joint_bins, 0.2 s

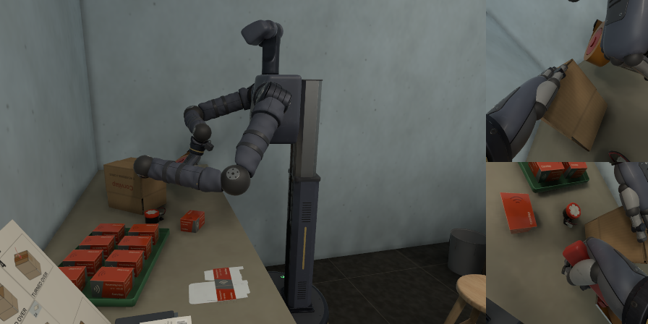R joints 73 -1 -99 101 54 -87 82, 359 114 901, -28 -20 -94, 88 35 -33, 0, tips 21 59 108, 20 40 78, 5 28 79, -8 22 80, -20 28 83. L joints 28 37 -29 87 103 -63 -69, 533 131 924, 12 -48 -87, -18 85 -49, 29, tips 56 -104 74, 27 -143 97, 5 -153 102, -18 -145 97, -40 -123 85. Torso joints 751. Base. Camera 254 1364 1320, -7 -97 -25, -100 7 1

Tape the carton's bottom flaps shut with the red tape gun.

141 134 148 144 139 114 132 0 128 128 128 128 128 128 128 128 128 128 128 128 128 128 128 128 128 128 128 128 128 128 39 128 128 128 128 128 128 128 128 128 128 128 128 128 128 127 128 128 128 128
